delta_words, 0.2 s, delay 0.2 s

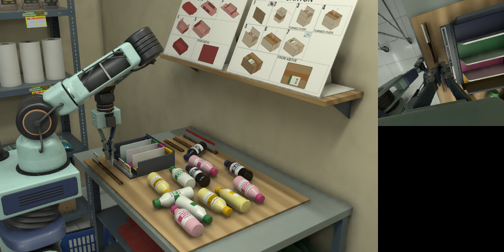R -314 650 1472, 0 100 1, 83 -1 56, 3. Base. Camera 726, 0 34 94, 100 1 0

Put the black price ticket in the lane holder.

R left 15 up 5 away 77 tipaway 0 close 3
